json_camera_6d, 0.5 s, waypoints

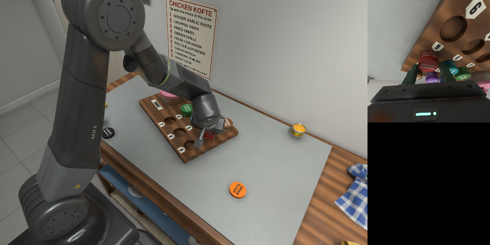R 100 28 840, 15 27 95, -95 -23 22, 55. Base. Camera 701, 0 -70 -71
{"arm": {"position": [0.100, 0.028, 0.840], "rotation": [-0.283, 0.933, -0.221, -0.947, -0.235, 0.219], "gripper": 0.055}, "base": [0.000, 0.000, 0.000]}

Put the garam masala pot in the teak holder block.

{"arm": {"position": [0.100, 0.027, 0.839], "rotation": [-0.281, 0.935, -0.216, -0.947, -0.234, 0.219], "gripper": 0.069}, "base": [0.000, 0.000, 0.000]}
